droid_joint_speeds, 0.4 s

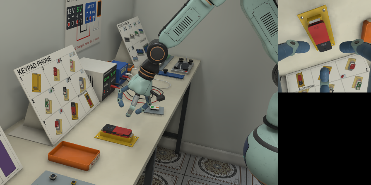R joints -20 26 111 -3 17 -30, 491 188 128, 29 13 -95, 58 77 28, 57, tips 0 -36 139, 31 18 138, -31 18 138. Torso joints 284. Base. Camera 17 1185 654, 37 -85 -38, -90 -44 9

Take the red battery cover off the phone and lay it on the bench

[-0.10, 0.09, 0.01, -0.86, -0.08, 0.34, 0.60, 0.000, 0.000, 0.000, 0.000, 0.000, 0.000, 0.000, 0.000, 0.000, 0.000, 0.000, 0.000, 0.000]
